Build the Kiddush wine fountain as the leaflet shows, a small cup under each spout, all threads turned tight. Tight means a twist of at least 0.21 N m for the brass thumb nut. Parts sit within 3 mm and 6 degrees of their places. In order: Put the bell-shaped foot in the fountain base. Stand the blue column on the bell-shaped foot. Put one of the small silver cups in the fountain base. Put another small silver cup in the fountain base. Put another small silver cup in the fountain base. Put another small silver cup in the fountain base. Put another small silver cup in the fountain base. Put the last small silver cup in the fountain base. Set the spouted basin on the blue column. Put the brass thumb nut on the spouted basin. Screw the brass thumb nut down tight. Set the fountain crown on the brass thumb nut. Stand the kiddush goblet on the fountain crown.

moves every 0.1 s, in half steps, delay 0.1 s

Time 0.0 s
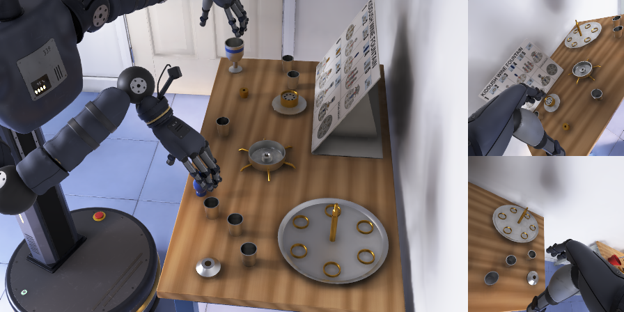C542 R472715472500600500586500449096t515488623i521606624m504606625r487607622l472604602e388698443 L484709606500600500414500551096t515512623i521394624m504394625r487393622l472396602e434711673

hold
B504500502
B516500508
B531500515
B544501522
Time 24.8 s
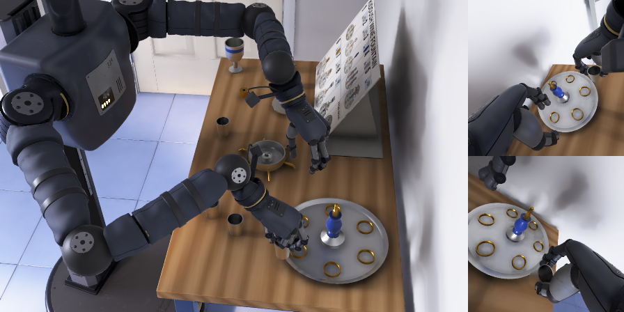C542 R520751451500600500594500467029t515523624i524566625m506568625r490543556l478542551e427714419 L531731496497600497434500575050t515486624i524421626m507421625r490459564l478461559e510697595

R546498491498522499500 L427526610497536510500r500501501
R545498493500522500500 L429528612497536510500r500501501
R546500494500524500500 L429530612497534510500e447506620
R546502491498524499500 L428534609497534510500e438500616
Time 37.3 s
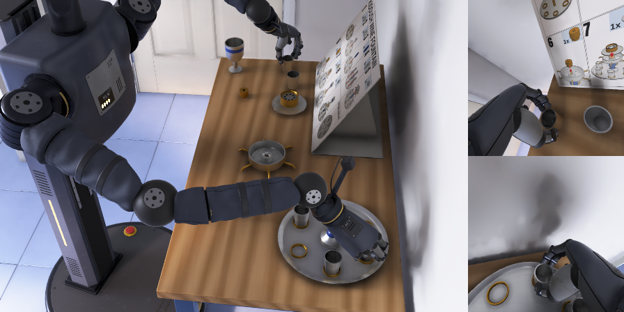C542 R566760454527592528571501430033t515522625i525570625m506570626r490543556l478542550e455715448 L535761645500600500418500443038t515481625i523428626m507427625r490460566l479461560e450681669

R500482500t500493500i500508500m500508500r500499502l500499501 L500506500t500495500i500507500m500505500
R498470499i499507500m500507500r500496503l501498505 Lt499500500i500502500m500502500
R500460500r500499505l500499504 Lt500494499i500503499m500502499l500500499
R500450500t500499500r500499504l501498504 Lt501488497i499505498m500504498r500500497l500500498
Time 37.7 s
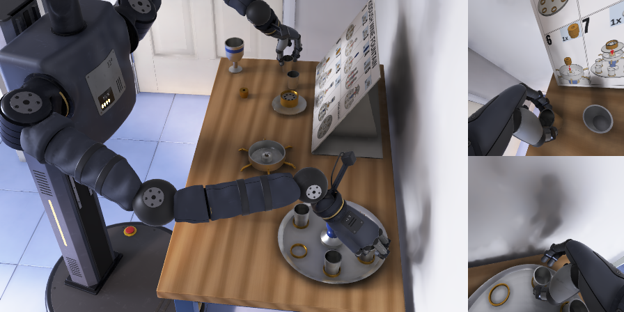C542 R566757454527592528571501430046t515516625i524577625m506577626r490541557l478540552e455714448 L535762645500600500418500443032t515479625i524433626m507431626r490460566l479461560e450682669

R499440502497496500500r500501505l501499504 Lt501484496i499507498m500506498l501500497
R493438503497492500500l501499504e499470482 Lr500500497
R485438504496488502500r500501503 Li499508498m499507498r500500497l501500497
R474442508494486501500r500500502 L500486500r500500497
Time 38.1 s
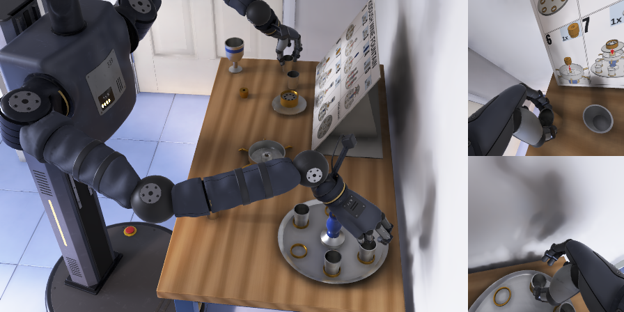C542 R565743454526592528574500432049t515515625i524578625m506579626r490541564l479539558e455709445 L535762645500600500418500443030t515477624i524433626m507430625r490460563l479461557e450682669

R464446516494482501500l500500501 L500462500m500508498r500500497l500500498
R450454521494480501500r500499501 L500440497r500500497l500500498
R441458524493480503500r500499501 L498430489500502500500
R437468526493478503500 L503430465500506500500t501486497r500499498l500499498
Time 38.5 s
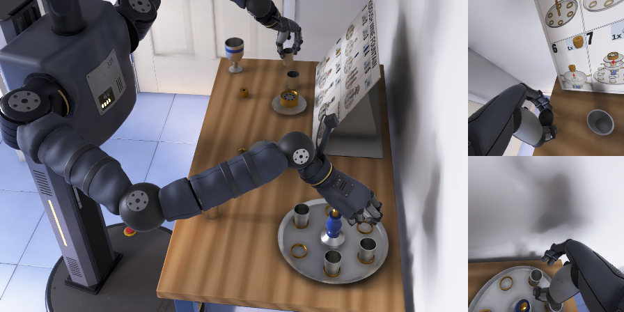C542 R556732457522594526582497442049t515515625i524578625m506579626r490541566l479539560e450707438 L535753644500600500418500443030t515477624i524434626m506431625r490460559l479461554e448680670

R436474527492476501500e466494458 L508436434500510500500
R434482529492476501500 L512446402500512500500
R432486529492474504500 L513456383500514500500r499499499l500499499
R430490531492474504500 L516464373499516502500
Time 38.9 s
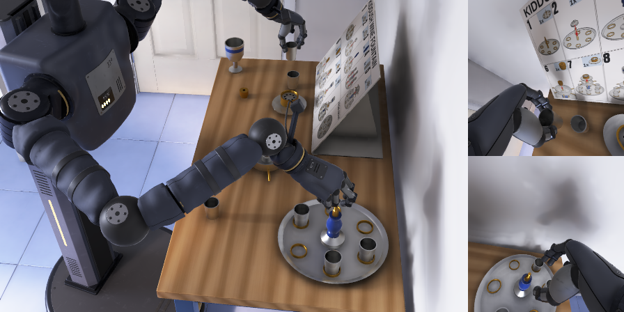C542 R542727463517596523590494457049t515515625i524578625m506579626r490540566l479539560e443706429 L537740629501600500414501449030t515477624i524434625m506431625r490459558l479460552e451683669

R430494528492474501500 L515472370499518502500
R429498530492474501500 L515478367500520500500r500499499l500499499
R429500530492474504500 L515480367500520500500e599546436
R430502531492474504500 L515484367500520500500e597540425
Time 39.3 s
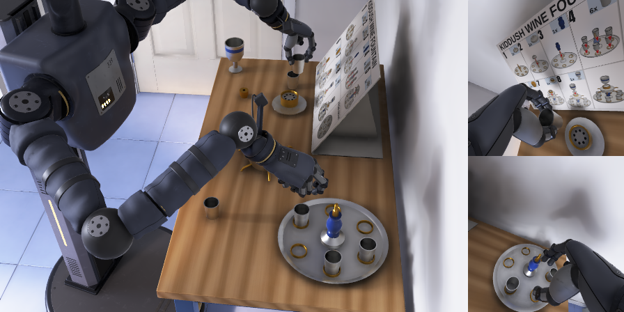C542 R527726470512597519597493475049t515515625i524578625m506579626r490540566l479539560e436707422 L540735601500600500408500461030t515477624i524434625m506431625r490458556l478459551e470693661

R432506529490472503500 L515488367500520500500e590530420
R430510531490472503500 L515492367500520500500
R429512530492474501500e470498480 L515492367500522500500
R430514528493476503500 L515496367498522499500
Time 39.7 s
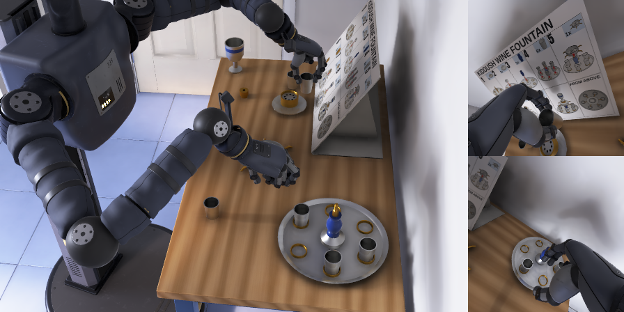C542 R512728476507599514600494495049t515515625i524578625m506579626r490540566l479539560e429708418 L543732573500600500403500475030t515477624i524434625m506431625r490458556l478458551e490700644

R432518529493476503500 L515498367498520499500
R433522531490474503500 L515502367500520500500
R434526529490474503500 L515506367500520500500
R436530527493476503500 L515508367498520499500e533502393
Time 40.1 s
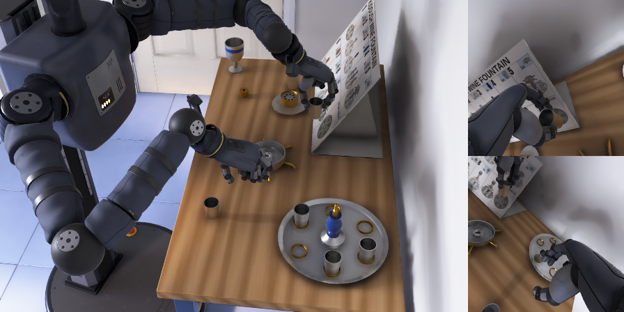C542 R497732482504600508599495514049t515515625i524578625m506579626r490540566l479539560e423708415 L546732544499600500400499490030t515477624i524434625m506431625r490458556l478458551e503704621

R436534527493478503500 L512512368498520499500e525500394
R440538525493480503500 L514516369500520497500e518498394
R446546523493480503500 L515524370498518499500
R459550519494482501500 L516534373498518499500
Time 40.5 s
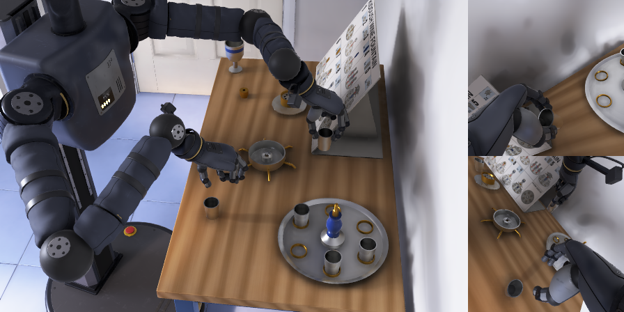C542 R484740488501600504595498530049t515515625i524578625m506579626r490540566l479539560e418711413 L549735516500600501400500505030t515477624i524434625m506431625r490458556l478458551e509705598

R469552515494484501500 L515546377498516499500
R481548509497488500500 L511558399498514499500
R492544504497494500500 L509568430498512499500
R499538502 L505570462498508499500
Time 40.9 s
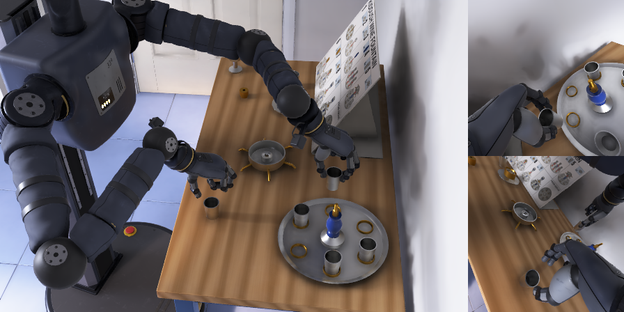C542 R478750490501600500592499540049t515515625i524578625m506579626r490540566l479539560e414715413 L552745492500600501401499516030t515477624i524434625m506431625r490458556l478458551e507707576

R500530503 L505562486e491522491
R500518500 L503542500
L500520503
hold
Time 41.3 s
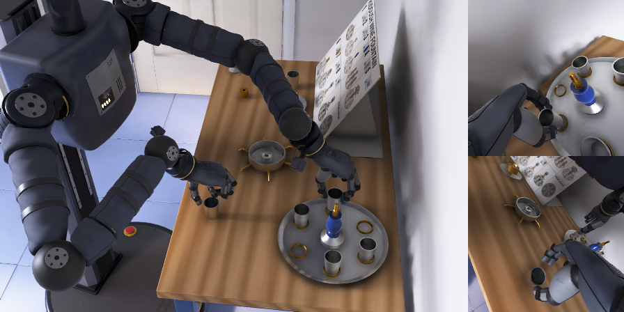C542 R478756490500600500592500540049t515515625i524578625m506579626r490540566l479539560e412718413 L552757489500600500402500519030t515477624i524434625m506431625r490458556l478458551e505712572

hold
R499516502502498501500t500504500i500496500m501495500 L500506500501500498500
R499532502t500505500i500495500 L500512497504500495500
R500532500t500505500i500495500m500495500 L498514496
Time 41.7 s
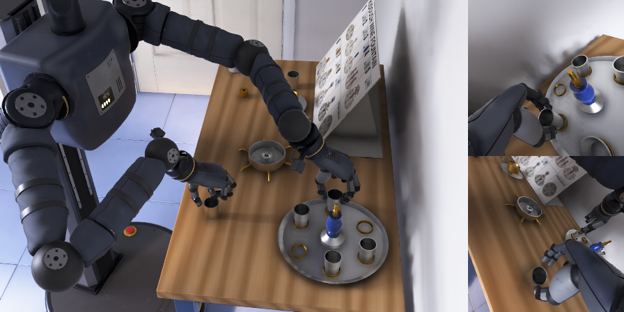C542 R478758490500600500591500540045t515517625i524576625m506576626r490540566l479539560e412719413 L552758489501600501402501518030t515477624i524434625m506431625r490458556l478458551e505712572

R500520500500498500500t500505500i500495500m500494500 L498510499
R500508500t500504500i500495500m500494500 L499506502
Rt500504500i500495500m500494500
Rt500500499i500495500m500499500
